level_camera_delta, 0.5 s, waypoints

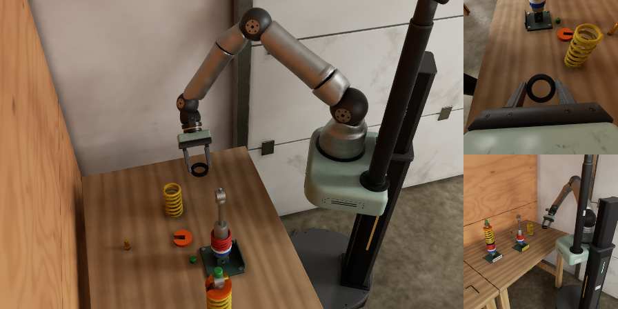R -108 1086 1141, 18 71 -68, -96 0 -26, 58. Base. Camera 1168, 0 67 74, 100 0 0

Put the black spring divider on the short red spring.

R527353382500489500490 B500500500
